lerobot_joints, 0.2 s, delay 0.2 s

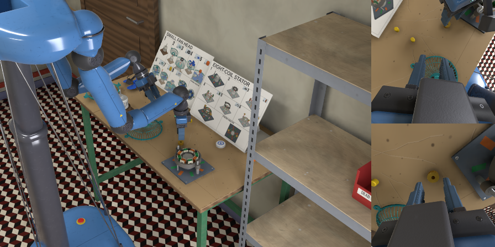R joints -3 12 86 0 -98 34, 512 -191 60, 0 1 -100, -51 -86 -1, 40. L joints -18 8 106 25 -91 -45, 496 -20 176, 20 -51 -84, -93 -36 0, 30. Torso joints 758. Base. Camera -590 -1649 1403, 50 65 -57, 79 -61 0
{"right_j1.pos": -3.1, "right_j2.pos": 12.2, "right_j3.pos": 85.9, "right_j4.pos": 0.3, "right_j5.pos": -97.9, "right_j6.pos": 33.6, "right_grip.pos": 42, "left_j1.pos": -18.0, "left_j2.pos": 7.8, "left_j3.pos": 106.2, "left_j4.pos": 25.3, "left_j5.pos": -91.4, "left_j6.pos": -45.4, "left_grip.pos": 32, "t1.pos": 758.2, "forward.pos": 0.0, "left.pos": 0.0, "turn_left.pos": 0.0}

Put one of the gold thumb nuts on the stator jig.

{"right_j1.pos": -3.0, "right_j2.pos": 12.3, "right_j3.pos": 82.9, "right_j4.pos": 0.3, "right_j5.pos": -95.1, "right_j6.pos": 33.0, "right_grip.pos": 42, "left_j1.pos": -18.0, "left_j2.pos": 7.8, "left_j3.pos": 106.2, "left_j4.pos": 25.3, "left_j5.pos": -91.4, "left_j6.pos": -45.4, "left_grip.pos": 32, "t1.pos": 758.1, "forward.pos": -0.1, "left.pos": 0.2, "turn_left.pos": 0.0}
